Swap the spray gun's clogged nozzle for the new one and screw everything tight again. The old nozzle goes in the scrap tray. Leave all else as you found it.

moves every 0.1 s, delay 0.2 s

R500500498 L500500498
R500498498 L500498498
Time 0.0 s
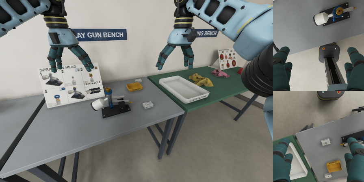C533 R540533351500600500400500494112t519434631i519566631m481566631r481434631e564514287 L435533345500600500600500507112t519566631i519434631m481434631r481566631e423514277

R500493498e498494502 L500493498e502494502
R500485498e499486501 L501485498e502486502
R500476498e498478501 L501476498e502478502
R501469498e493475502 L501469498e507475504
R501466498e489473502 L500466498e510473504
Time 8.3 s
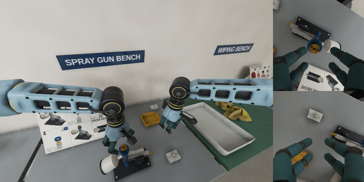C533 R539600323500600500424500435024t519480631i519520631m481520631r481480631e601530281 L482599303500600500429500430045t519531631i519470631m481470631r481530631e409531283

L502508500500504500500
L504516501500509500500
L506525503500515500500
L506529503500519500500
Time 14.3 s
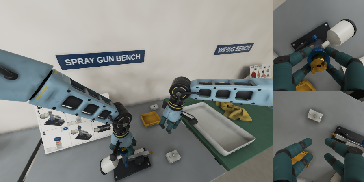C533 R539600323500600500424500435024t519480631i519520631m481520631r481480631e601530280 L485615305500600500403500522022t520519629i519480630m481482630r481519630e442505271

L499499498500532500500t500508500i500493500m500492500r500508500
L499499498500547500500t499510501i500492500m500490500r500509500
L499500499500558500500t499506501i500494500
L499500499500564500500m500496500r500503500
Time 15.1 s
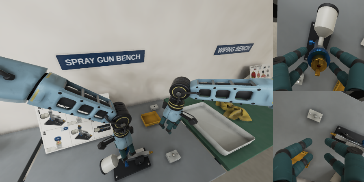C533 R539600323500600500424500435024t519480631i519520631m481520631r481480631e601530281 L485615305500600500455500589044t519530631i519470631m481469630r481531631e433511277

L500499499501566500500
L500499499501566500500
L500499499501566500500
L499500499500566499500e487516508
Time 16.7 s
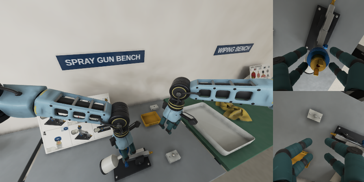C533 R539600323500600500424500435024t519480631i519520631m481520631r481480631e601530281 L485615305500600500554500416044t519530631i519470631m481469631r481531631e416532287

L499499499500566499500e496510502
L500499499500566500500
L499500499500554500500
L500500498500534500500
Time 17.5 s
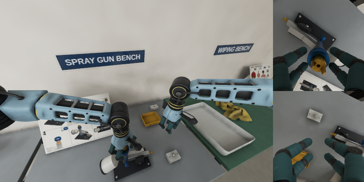C533 R539600323500600500424500435024t519480631i519520631m481520631r481480631e601530280 L485615305500600500439500421044t519530631i519470631m481469631r481531631e413537288

hold
Lt500494500i500505501m500506500r500495501
Lt500488500i500511501m500512500r500489501
Li500511500m500512500r500488500
Lt500491497i500513496m500514496r500486496
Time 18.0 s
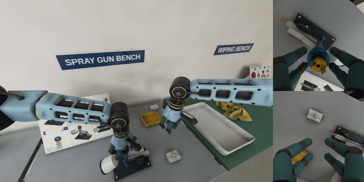C533 R539600323500600500424500435024t519480631i519520631m481520631r481480631e601530280 L485615305500600500437500422042t519529631i519470631m481470631r481530631e413537288

Lt500481491i500529486m500530486r500471486
Lt500471484i500543473m500543472r500457473
L500498499500499500500t500470483i500545470m500545469r500455470
L500498499500493500500i500544470m500544469r500457470
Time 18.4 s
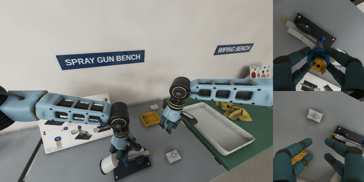C533 R539600323500600500424500435024t519480631i519520631m481520631r481480631e601530280 L485615305500600500437500422026t519520631i519478631m481478631r481522631e413537288

L500497499500485500500
L500497499500472500500
L500497498500460500500e503491498
L500497498500448500500
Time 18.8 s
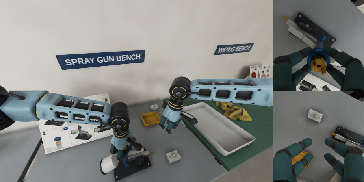C533 R539600323500600500424500435024t519480631i519520631m481520631r481480631e601530280 L485615305500600500442500418021t521518629i519481630m481482630r481519630e414537288

L500497498500439500500
L500497498500434500500
L500497499500432500500e505489497
L500497499500431500500
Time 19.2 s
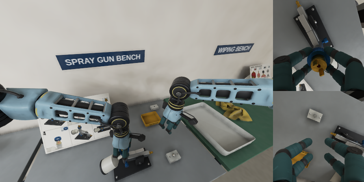C533 R539600323500600500424500435024t519480631i519520631m481520631r481480631e601530280 L485615305500600500491500400021t521518629i519481630m481482630r481519630e415535287

L500497499500431500500
L500497499500430500500
L500497499500431500500e508486496
L500497499500431500500
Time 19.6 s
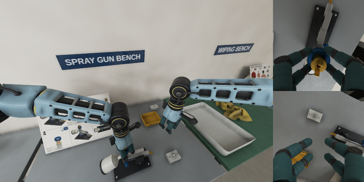C533 R539600323500600500424500435024t519480631i519520631m481520631r481480631e601530280 L485615305500600500564500424021t521518629i519481630m481482630r481519630e416531287

L500497499500431501500
L500497499500431501500
L500497499500431501500e511484494
L500497499501431500500t497472485i501543470m501542470r501457470
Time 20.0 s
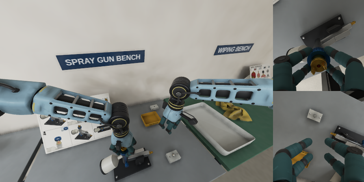C533 R539600323500600500424500435024t519480631i519520631m481520631r481480631e601530280 L485615305500600500598500483021t521518629i519481630m481482630r481519630e419527285

L500497499501431500500i501543470m501542470r501457470
L500497499500431500500i501543469m501542469r501457470
L499497499500431500500i501543469m501543469r501458470e515482491
L499497499500431500500i502543469m502543469r502458470
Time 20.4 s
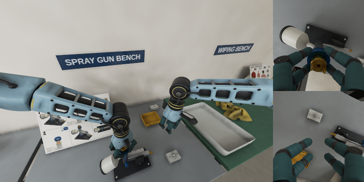C533 R539600323500600500424500435024t519480631i519520631m481520631r481480631e601530280 L485615305500600500575500566021t521518629i519481630m481482630r481519630e422521283

L499497499500431501500i502543469m502543469r502458470
L499497499500431501500i502543469m502543469r502458470
L499498499500431500500i502543469m502543469r502458470
L499498499500430500500i502543469m502543469r502458470
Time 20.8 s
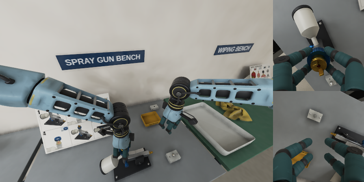C533 R539600323500600500424500435024t519480631i519520631m481520631r481480631e601530280 L485615305500600500506500600021t520518629i519481630m481482630r481519630e427515280

L499497499500431500500i502543469m502543469r502458470
L499497499500431501500i502543469m502543469r502458470
L499497499500435501500t497472485i502543469m502543469r502458470
L499497499500453500500i502543469m502543469r502458470
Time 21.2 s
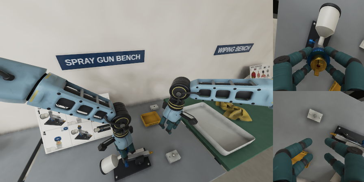C533 R539600323500600500424500435024t519480631i519520631m481520631r481480631e601530280 L485615305500600500440500580021t520518629i519481630m481482630r481519630e434510276

L499498499500474500500i502543469m502543469r502458470
Li502543470m502543469r502458470
Li502543470m502543469r502458470
Li502543469m502543469r502458470
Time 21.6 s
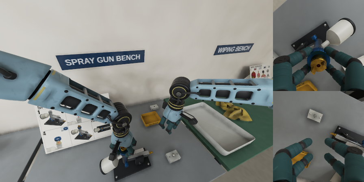C533 R539600323500600500424500435024t519480631i519520631m481520631r481480631e601530281 L485615305500600500403500523021t520518629i519481630m481482630r481519630e440506272

Li502543469m502543469r502458470
Li502543469m502543469r502458470
L499497499i502543469m502543469r502458470
L499496498i502543469m502543469r502458470
Li502543469m502543469r502458470
Li502543470m502543469r503458470
Li503543470m503543469r503458470
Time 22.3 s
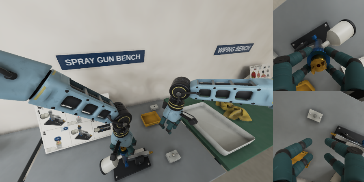C533 R539600323500600500424500435024t519480631i519520631m481520631r481480631e601530280 L485615305500600500402500522021t520518629i519481630m481482630r481519630e440506272

Li503543470m503543469r503458470
Li503543470m503543469r503458470
Li503543470m503543469r503458470
L499499498i503543470m503543469r503458470
Li503543470m503543469r503458470
Li503543470m503543469r503458470
Li503543470m503543469r503458470
L499499499i503543470m503543469r503458470
Lt497472486i503543470m503543469r503458470
Li503543470m503543469r503458470
Li503543469m503543468r503458469
Lt499479491i502533482m502533481r502467482
L499498498500502500500t499494498i501511496m501511496r501489496
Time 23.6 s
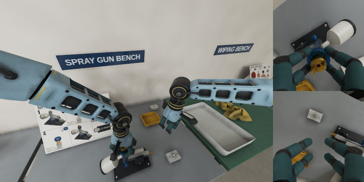C533 R539600323500600500424500435024t519480631i519520631m481520631r481480631e601530281 L485615305500600500402500522021t520518629i519481630m481482630r481519630e440506272

L499496498500506500500t500501500i500499500m500499500r500501500
L499496498500515500500t499503500i500497500m500497500r500503500
L499497498500526500500t499505500i500496500m500494500r500505500
L499498498500541499500t499510501i500492500m500491500r500509500
L499499499500553499500t499511501i500492500m500490500r500509500
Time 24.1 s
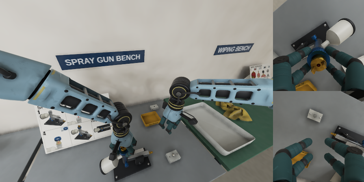C533 R539600323500600500424500435024t519480631i519520631m481520631r481480631e601530280 L485614305500600500404500528027t520521630i519477630m481479630r481522630e440506272

L499500499500561499500t499506501i500495501m500494501r500505501
L499500500500564500500m500498501
L499500499500565500500t500499500
L499499499501566500500
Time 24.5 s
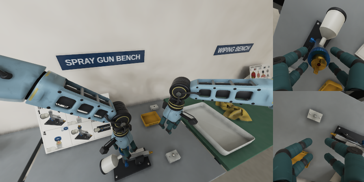C533 R539600323500600500424500435024t519480631i519520631m481520631r481480631e601530281 L485614305500600500432500573045t519532631i519470631m481469631r481531631e433510276

L499499498501566500500
L499500499500566500500
L499500499500565500500
L499500499500565499500e486517509
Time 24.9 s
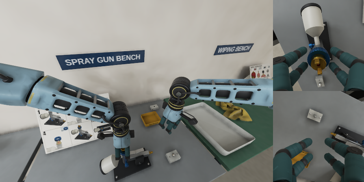C533 R539600323500600500424500435024t519480631i519520631m481520631r481480631e601530280 L485614305500600500500500600045t519531631i519470631m481469631r481531631e427515280

L500500499500565499500
L500499499500565499500
L500499499500565500500
L499499499500566500500
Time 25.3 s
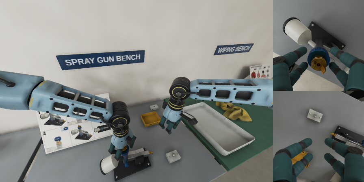C533 R539600323500600500424500435024t519480631i519520631m481520631r481480631e601530280 L485614305500600500569500573045t519531631i519470631m481469631r481531631e422521283

L499500499500566500500e492514505
L499500499500566499500
L499500499500565499500
L499500498500560499500
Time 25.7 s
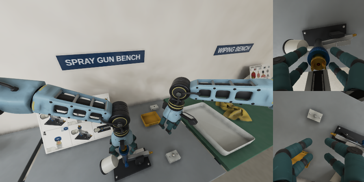C533 R539600323500600500424500435024t519480631i519520631m481520631r481480631e601530281 L485614305500600500600500506045t519531631i519470631m481469631r481531631e418527285

L499499499501542500500
L500500499501523500500
hold
hold
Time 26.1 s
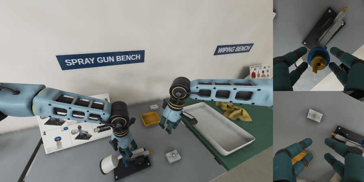C533 R539600323500600500424500435024t519480631i519520631m481520631r481480631e601530281 L485614305500600500581500441045t519531631i519470631m481469631r481531631e416531286

hold
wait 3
L499501498
hold
hold
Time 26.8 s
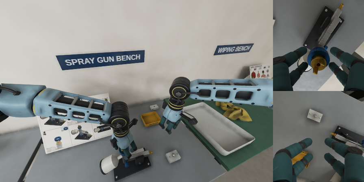C533 R539600323500600500424500435024t519480631i519520631m481520631r481480631e601530281 L485614305500600500577500436045t519531631i519470631m481469631r481531631e416531287

hold
Li500502500m500502500r500498500
Lt500488501i500512500m500512500r500488500
Li500512500m500512500r500488500
Lt500497500i500503499m500503499r500497499
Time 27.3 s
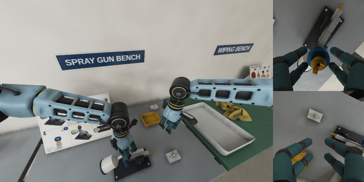C533 R539600323500600500424500435024t519480631i519520631m481520631r481480631e601530281 L485615305500600500577500436043t519530631i519471631m481470631r481530631e416531287

Lt500492496i500517494m500516494r500484494
Lt500482492i500530486m500528487r500471487
L500499499t500477490i500536481m500534483r500465482
L500499499500496500500i500535481m500532483e502497499
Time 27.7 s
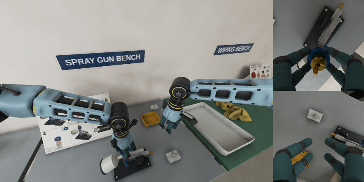C533 R539600323500600500424500435024t519480631i519520631m481520631r481480631e601530280 L485615305500600500577500436027t519521630i519478631m481480630r481521630e416531287

L500498499500489500500e503496499
L500498499500477500500
L501498499500465500500
L500498499500452500500e505490497
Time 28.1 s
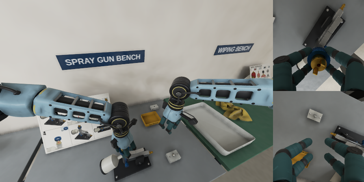C533 R539600323500600500424500435024t519480631i519520631m481520631r481480631e601530280 L485615305500600500581500441024t520520630i519480630m481482630r481519630e416530286

L500498499500441500500t498478490i500536479m500533481r500465480
L500498500500434500500t498475488i500540475m500537477r500461476
L500498500500431500500t498472486i500543471m500541473r500458472e509485495
L500498500501430500500t499471484i500545468m500542470r500457469
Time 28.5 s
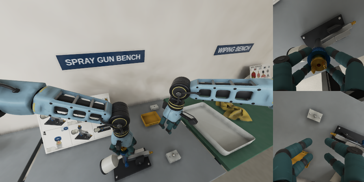C533 R539600323500600500424500435024t519480631i519520631m481520631r481480631e601530280 L485615305500600500598500483024t520520630i519480630m481482630r481519630e418528286

L500498500501430500500
L500498500501430500500
L499498500500430500500e514483492
L499498500500429500500
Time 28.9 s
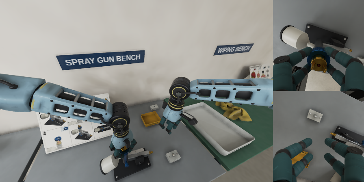C533 R539600323500600500424500435024t519480631i519520631m481520631r481480631e601530281 L485615305500600500575500566022t520519629i519480630m481482630r481518630e421523284

L499498500500429501500
L499498499500430501500
L499498499500430501500
L499498499500430501500
